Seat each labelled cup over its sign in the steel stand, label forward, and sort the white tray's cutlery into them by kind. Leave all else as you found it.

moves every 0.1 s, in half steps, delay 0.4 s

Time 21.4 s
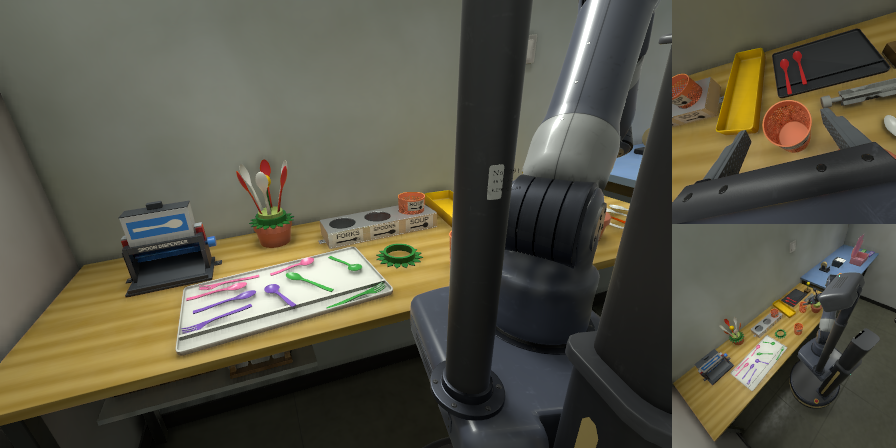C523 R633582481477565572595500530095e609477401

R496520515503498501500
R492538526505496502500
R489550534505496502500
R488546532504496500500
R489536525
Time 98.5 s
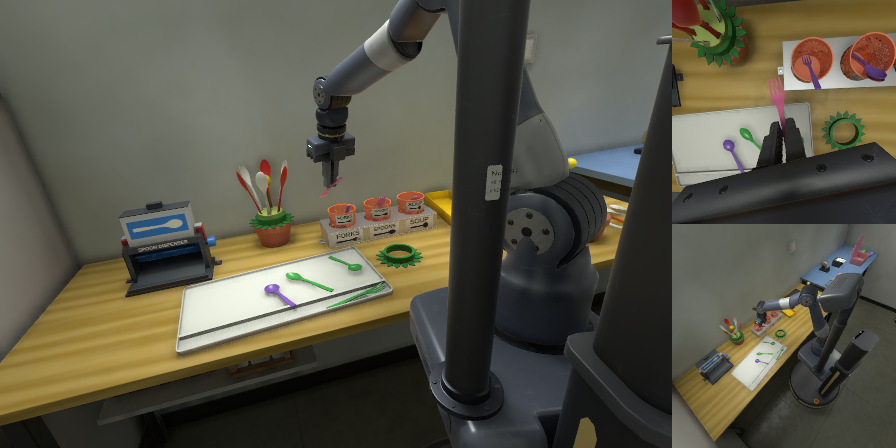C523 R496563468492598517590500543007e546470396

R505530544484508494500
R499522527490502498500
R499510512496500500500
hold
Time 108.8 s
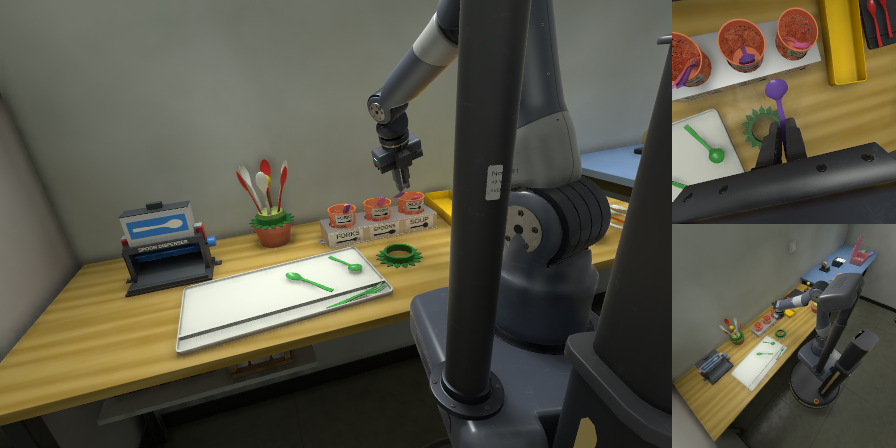C523 R544568469517595527595477522009e562464390

R519516575487496510500
R504518553489498505500
R499516531493500499500
R497508512
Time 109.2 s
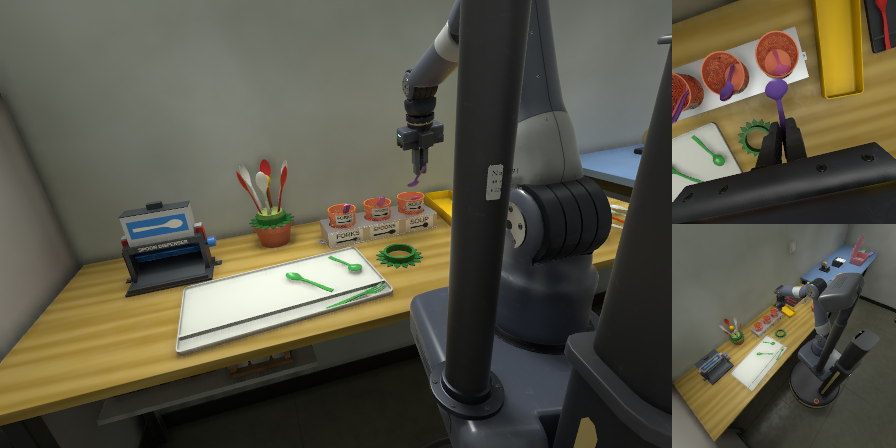C523 R557565486501599514597496524009e566470405

R499500503500500500500
hold
hold
hold
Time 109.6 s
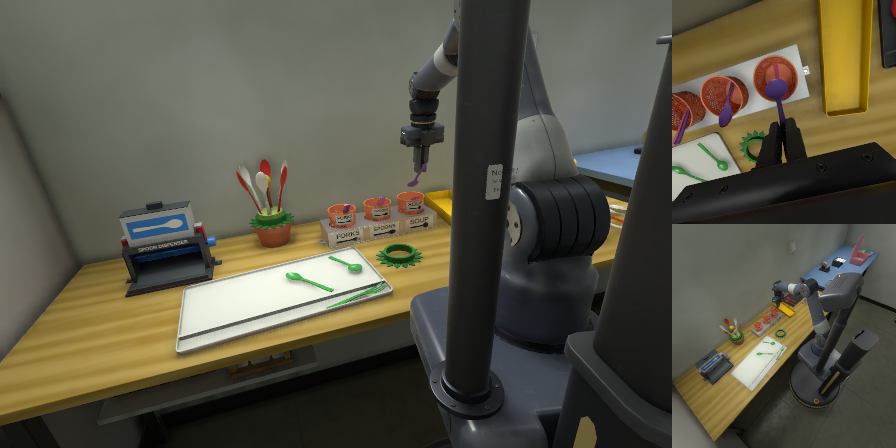C523 R558569496498600506597500525009e566477416

hold
hold
R499500498
hold
hold
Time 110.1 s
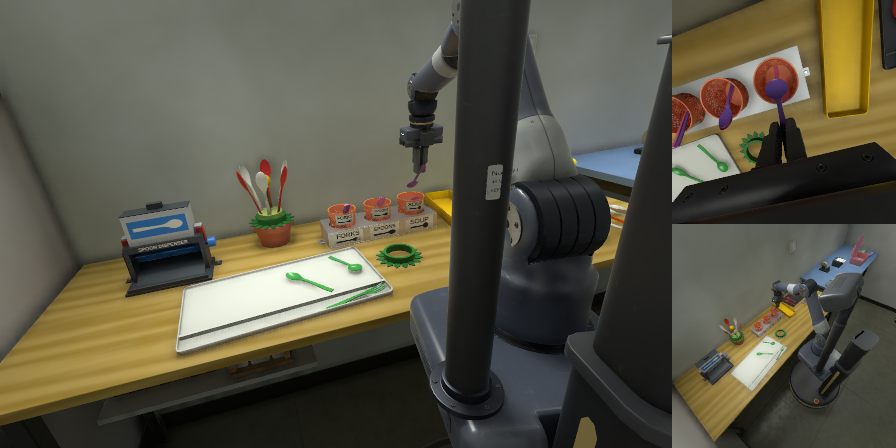C523 R558569497498600506597500525009e566477416

R501498497
hold
R500502500497500499500
R499508503495500498500
R498522510489500496500
R497536517482500495500
R495546522475500494500
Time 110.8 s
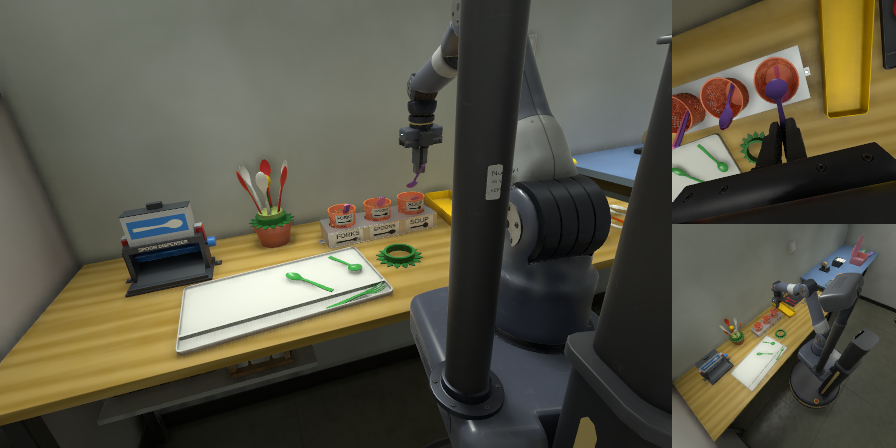C523 R557569497498600506597500525009e566477416

R496552524473500495500
R495550522475500494500
R497542517480500496500
R496534511488500497500
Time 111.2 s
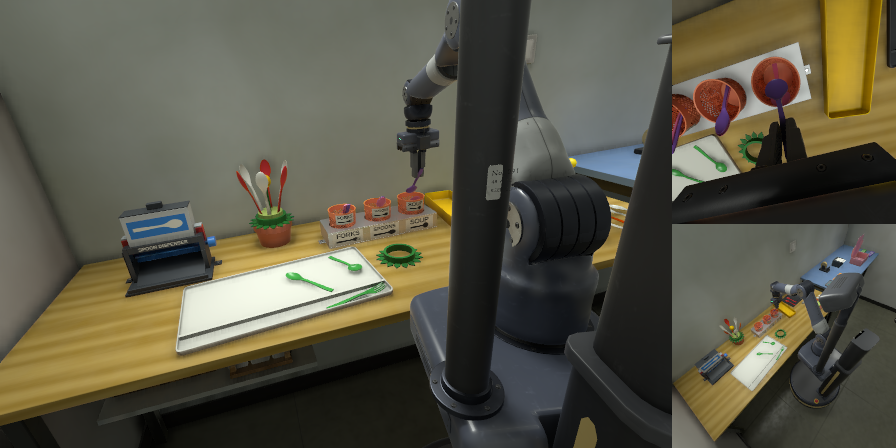C523 R556575500502600495597500525009e564487427

R497534508490500498500
R497532508492500497500
R501526506495500498500
R502522499497500499509
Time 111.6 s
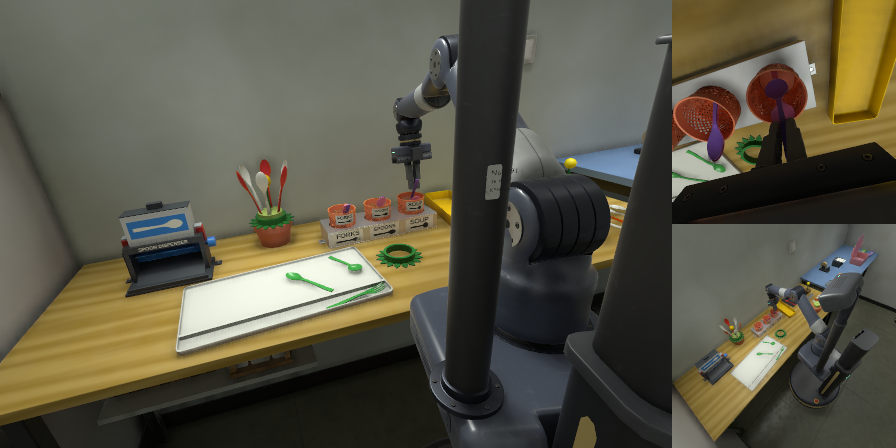C523 R555585504505598479597500525009e562499437

R502522499498500501500
hold
hold
R501488497503500501500
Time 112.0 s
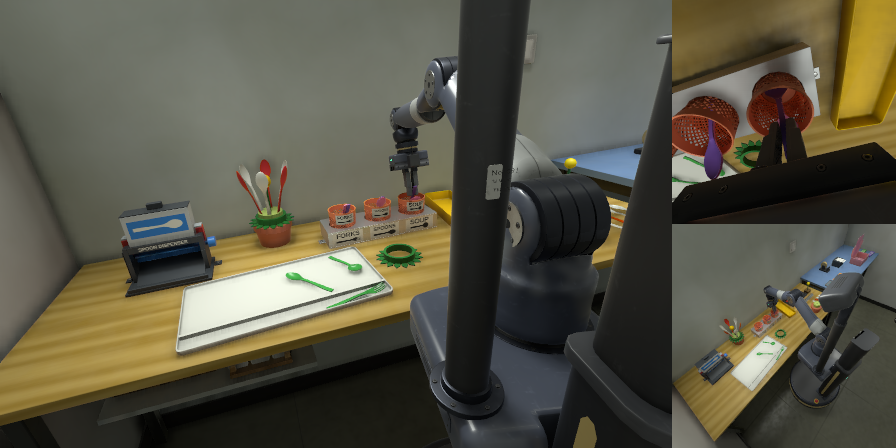C523 R555590506507596473597500525009e561508442

R499478498505500502500
R496462495512498503500
R489440490518496505500
R474428477523494507500
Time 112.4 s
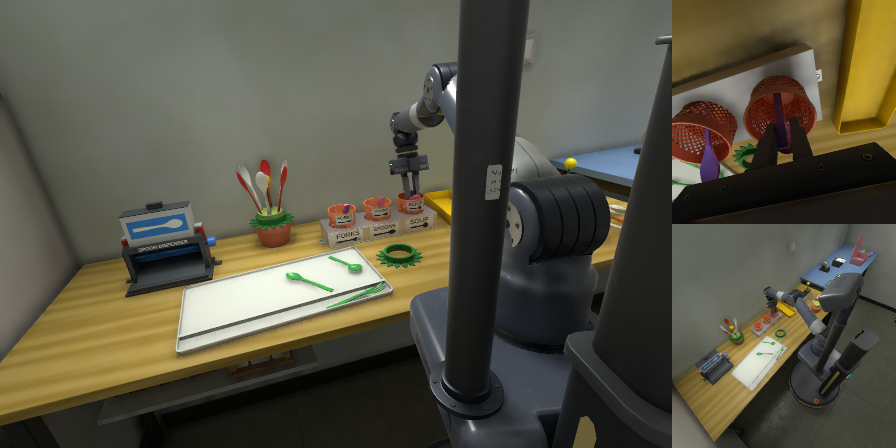C523 R555593506507596473597500525018e561508442

R457434458526490508500
R444446440528486509500
R435462431528482509500
R433480430526482510500
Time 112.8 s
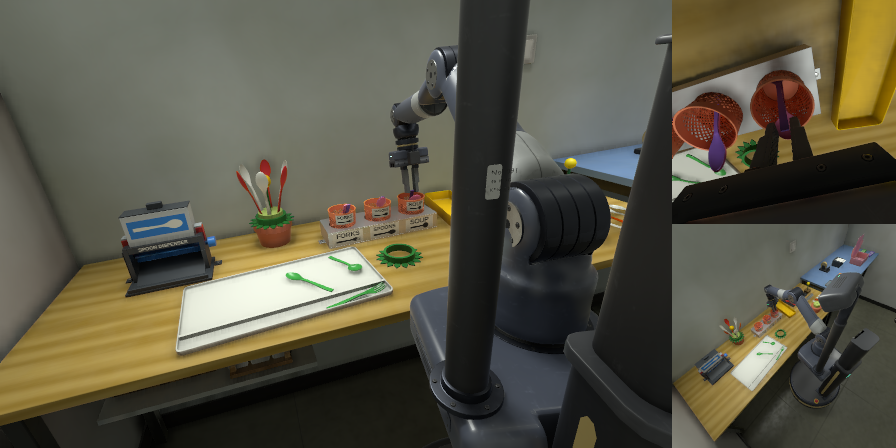C523 R553583505504598483596500527018e561495433

R431496426526482510500
R431508426529484511500
R432516428527484512500
R433524430526484513500
